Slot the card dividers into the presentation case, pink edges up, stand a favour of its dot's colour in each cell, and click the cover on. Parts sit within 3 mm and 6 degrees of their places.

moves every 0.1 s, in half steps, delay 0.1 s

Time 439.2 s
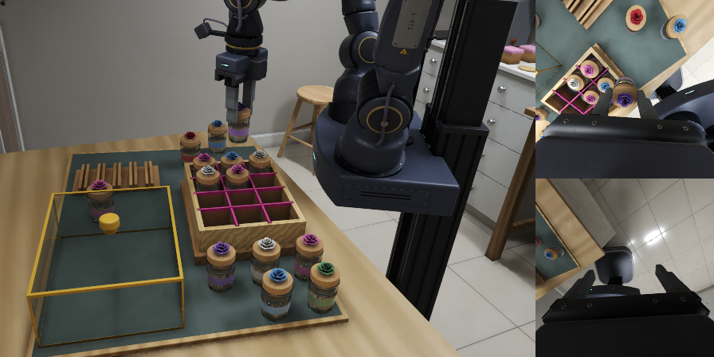C529 R482573586500600500506500600110e555507616 L493594476499600501551500586044e562506461

L560480414
L553500424
L543518439
L525542464497502500500
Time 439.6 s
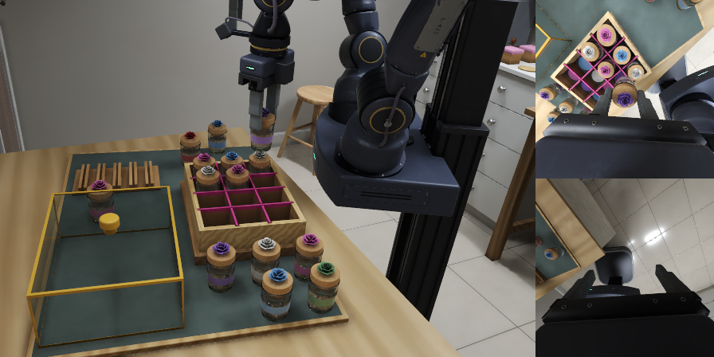C529 R482573586500600500506500600110e555507616 L504591459499600501551500586044e578507460

L512556484
L504548498
L501534501
L501516501
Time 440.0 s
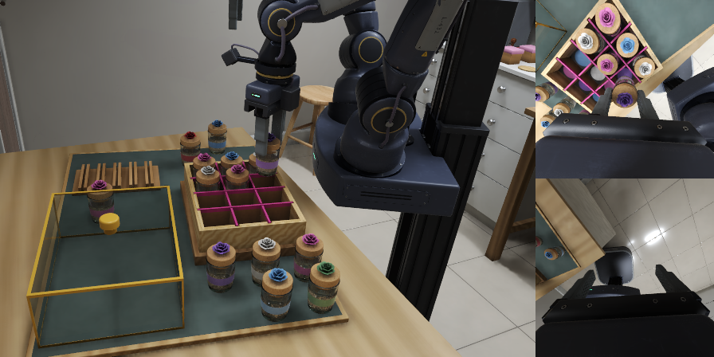C529 R482573586500600500506500600110e555507616 L506602456499600500552500586044e577507461

L501508501
hold
hold
hold
L503510500
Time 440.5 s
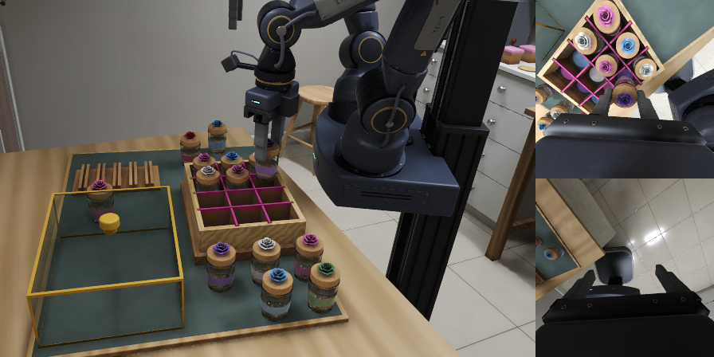C529 R482573586500600500506500600110e555507616 L506604456499600500552500586044e575507461

L503526500501500499500
L503544500
L501554501
L503546500
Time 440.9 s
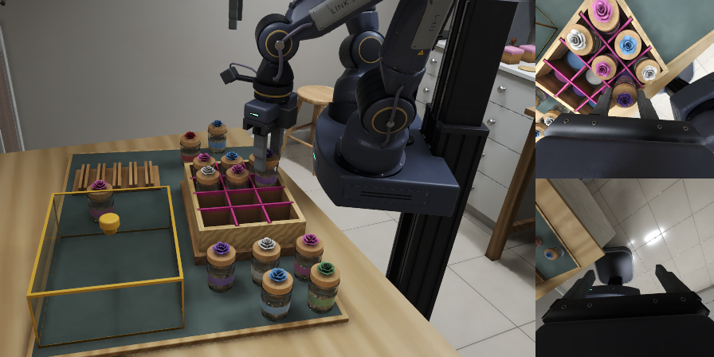C529 R482573586500600500506500600110e555507616 L506611456500600500552499586044e571506461

L503530500500500500516
L503514500
hold
L501500501
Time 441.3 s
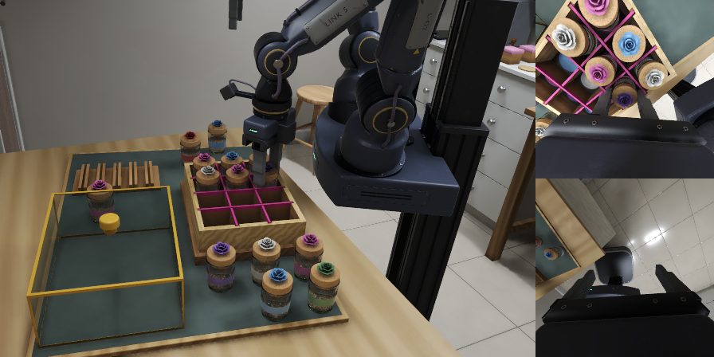C529 R482573586500600500506500600110e555507616 L506616456500600500552499586044e565506461

hold
hold
hold
hold
L503482500
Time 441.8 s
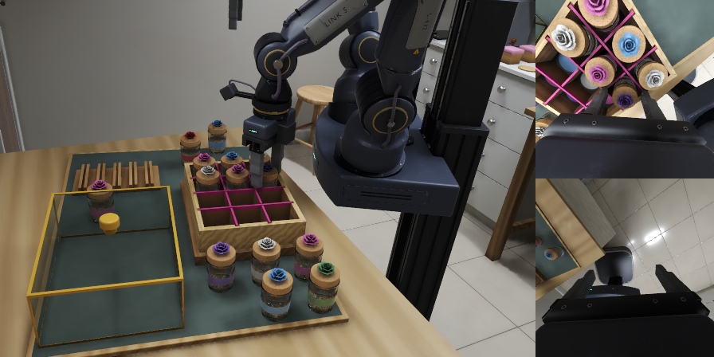C529 R482573586500600500506500600110e555507616 L506617456500600500552499586060e565506461

L501466501
L502452504
L498446511
L483454536
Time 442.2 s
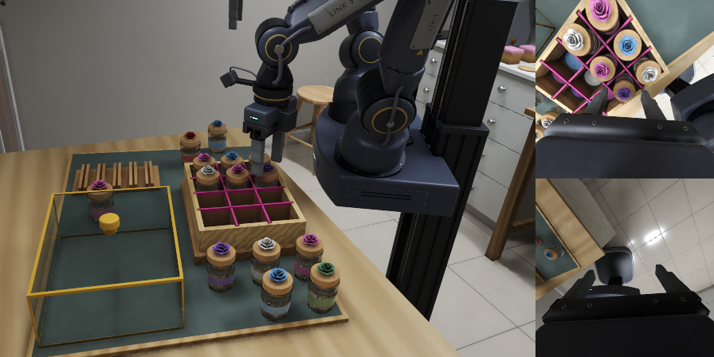C529 R482573586500600500506500600110e555507616 L506609456500600500551499586060e570506461

L469468564
L461482584
L457488594
L456494598
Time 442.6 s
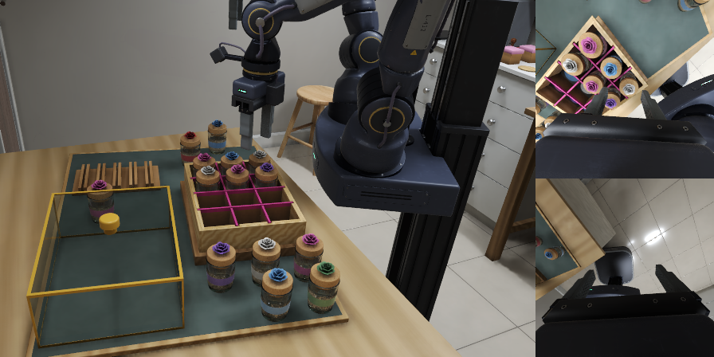C529 R482573586500600500506500600110e555507616 L499603470500600500552500586060e568506461

L456498598
L456500598501498501500
L457500597
L456502598
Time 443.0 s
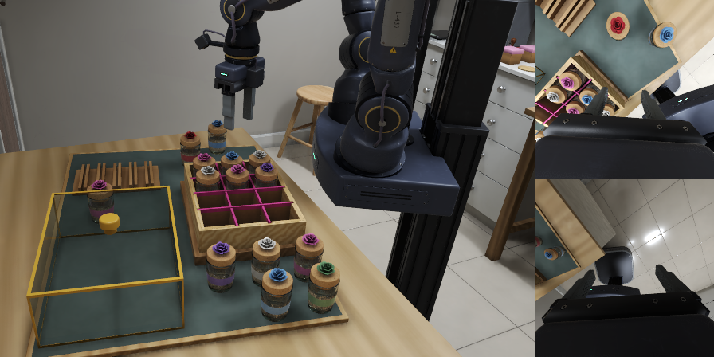C529 R482573586500600500506500600110e555507616 L490603491501600500551500586060e554506463

L457504594e428504543
L458508590
L464510578
L475518553
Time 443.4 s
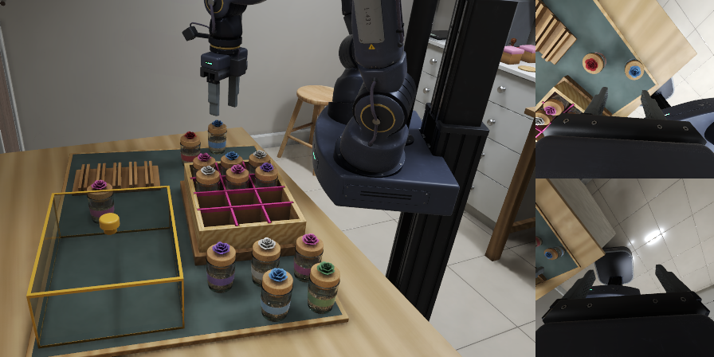C529 R482573587500600500506500600110e555507616 L481604511500600500551500586060e539507471

L486526530
L496528513
L500524503
L501516499
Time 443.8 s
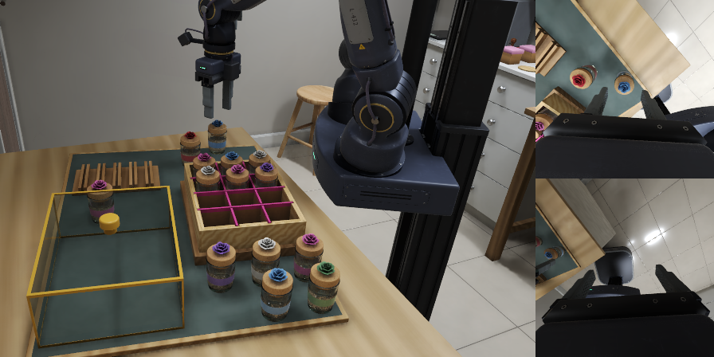C529 R482573587500600500506500600110e555507616 L478610517500600500551500586060e531509477

L503508497
hold
L501500499
hold
hold
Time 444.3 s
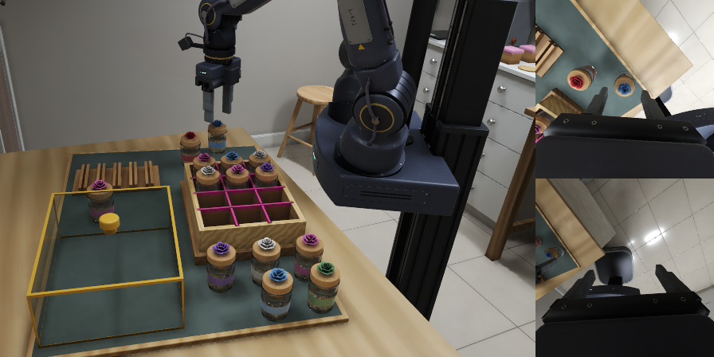C529 R482573587500600500506500600110e555507616 L478611517500600500551499586060e530510477

L503514500
L503528500
L503540500
L501542501499500501481
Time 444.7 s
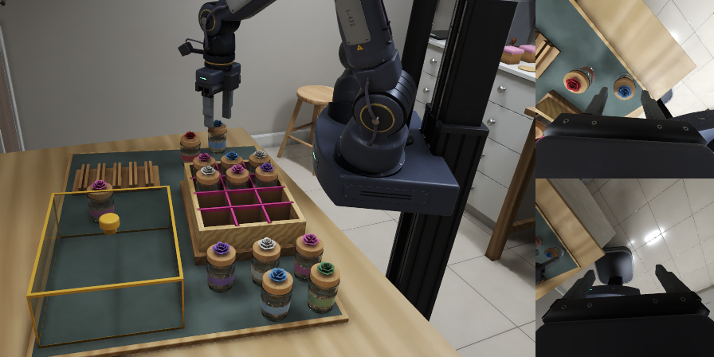C529 R482573587500600500506500600110e555507616 L478616517500600500551500586060e529510478

L503530500
L503516500
L501506499
hold
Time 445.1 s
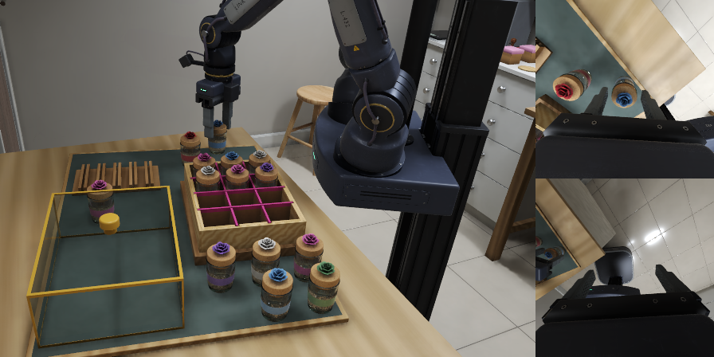C529 R482573587500600500506500600110e555507616 L478621517500600500551500586054e525512480

hold
L501498501500500500490
L501498501500500500490
L503496500500500500490
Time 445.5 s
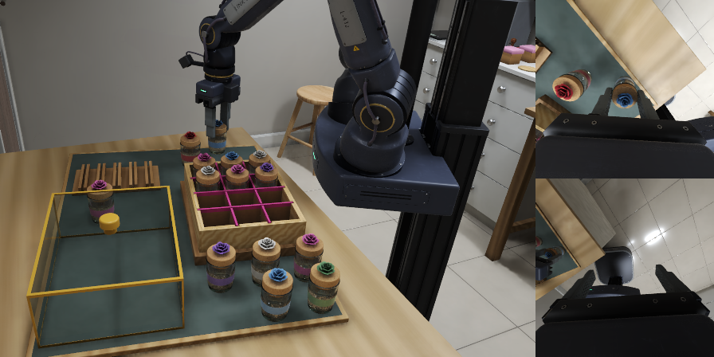C529 R482573587500600500506500600110e555507616 L478621517500600500551500586044e525512480

L503482497
L502464491
L503440473
L505424447
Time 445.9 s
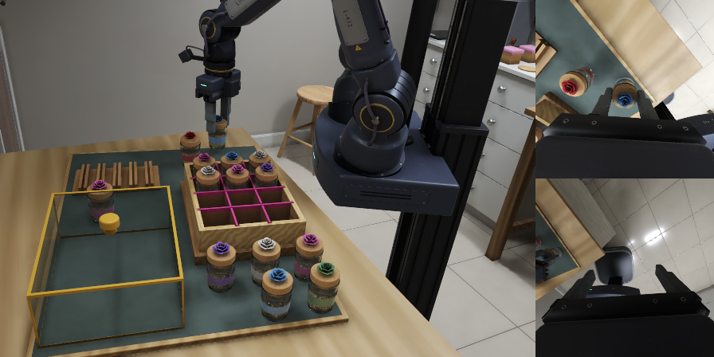C529 R482573587500600500506500600110e555507616 L478617516500600500551500586044e527511479

L508426426
L508438412
L508450399
L510458395
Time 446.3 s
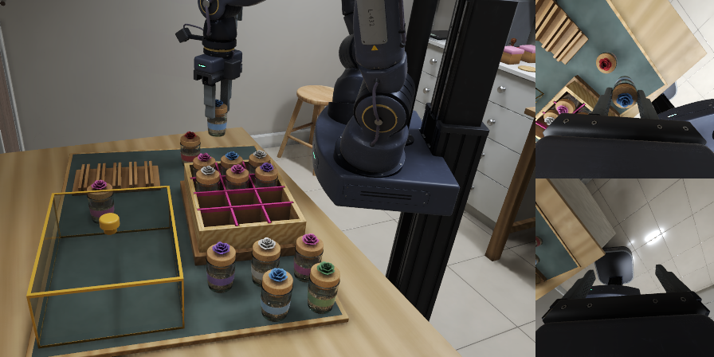C529 R482573586500600500506500600110e555507616 L479602500500600500551500586044e540508469

L510464395
L508470396
L510474392
L511478391
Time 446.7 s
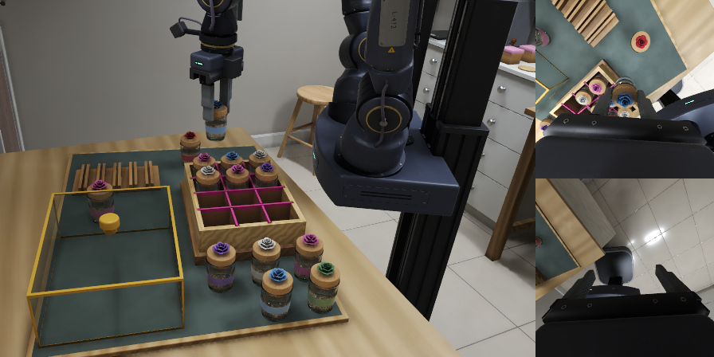C529 R482573586500600500506500600110e555507616 L480595477500600500551500586044e550507463

L511480391
L510482392
L510486392
L511492396
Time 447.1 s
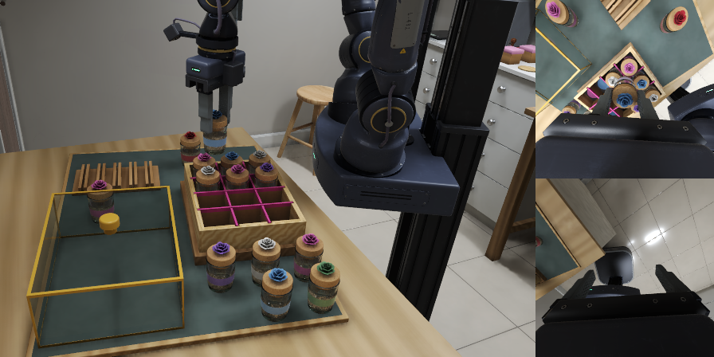C529 R482573586500600500506500600110e555507616 L482592454500600500551500586044e555507461

L509504410
L505516429
L504538463
L504552487
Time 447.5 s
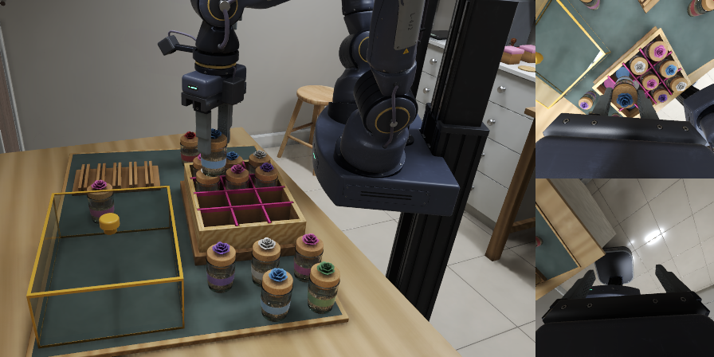C529 R482573586500600500506500600110e555507616 L483594436500600500551500586044e553507460

L503548500
L501532501
L501516501
L503508503
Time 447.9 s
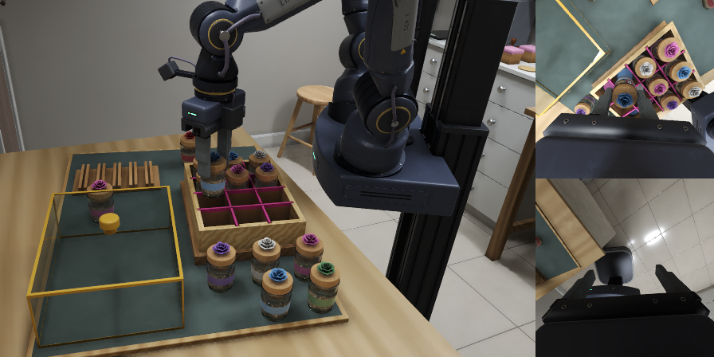C529 R482573586500600500506500600110e555507616 L483603436500600500551500586044e549508459

hold
hold
hold
L500510500
L500524500
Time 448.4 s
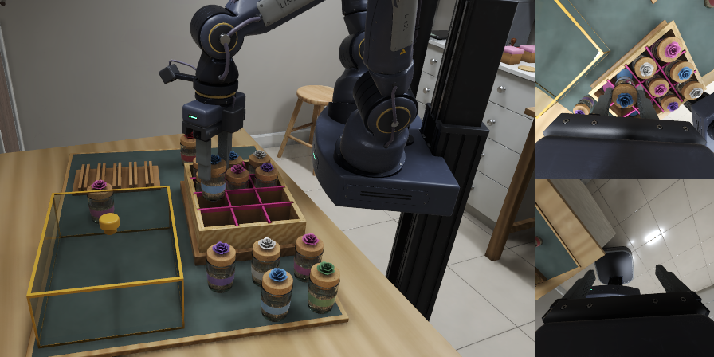C529 R482573586500600500506500600110e555507616 L483604436500600500551500586044e549509459

L501544501
L501554501
L501546501
L503530500500500500516
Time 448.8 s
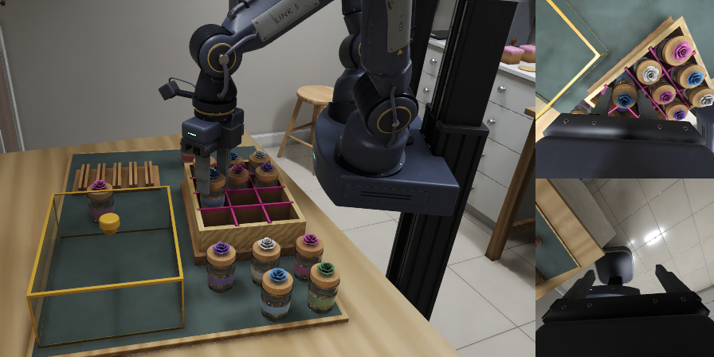C529 R482573586500600500506500600110e555507616 L483612436500600500551500586044e544510458

hold
L503502500
hold
hold
